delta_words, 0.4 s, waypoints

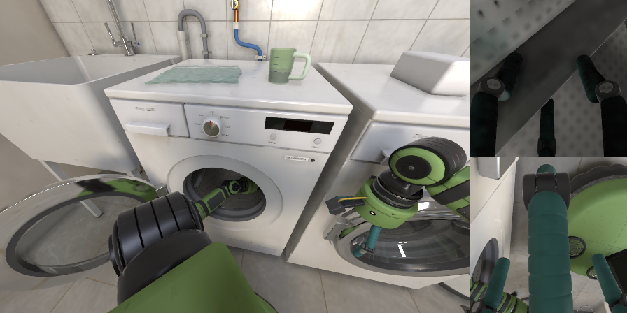R 293 387 185, 0 100 0, 56 0 -83, 102. L 151 636 561, 75 43 50, -37 -35 86, 57. Camera 971, 0 63 78, 100 0 0

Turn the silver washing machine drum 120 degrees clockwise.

R right 0 L left 40 down 50 away 10 tipaway 3 tipleft 18 close 1
